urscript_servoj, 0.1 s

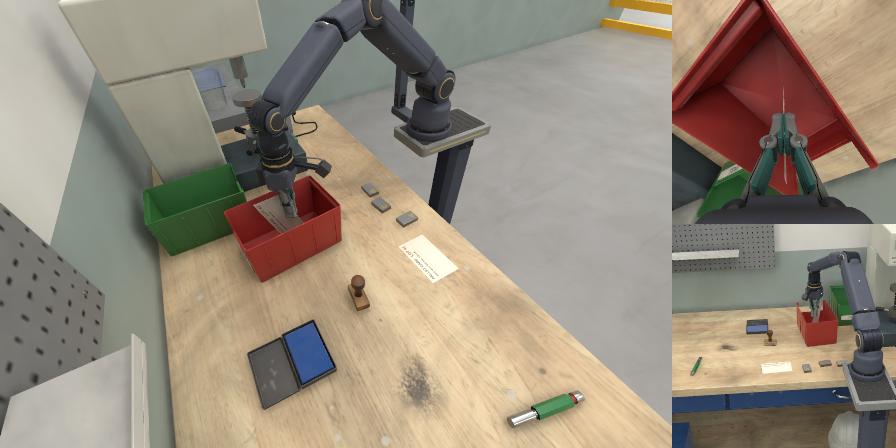R joints -6 44 15 75 -12 62 54, 607 135 120, 0 0 -100, 52 85 0, 0. Camera 710 666 596, -26 -65 -71, -90 44 -7
servoj([-0.1096, 0.7706, 0.2631, 1.3143, -0.2088, 1.0867, 0.9465])
rq_move(255)

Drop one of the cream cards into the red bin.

servoj([-0.1090, 0.7701, 0.2634, 1.3151, -0.2077, 1.0860, 0.9455])
rq_move(191)
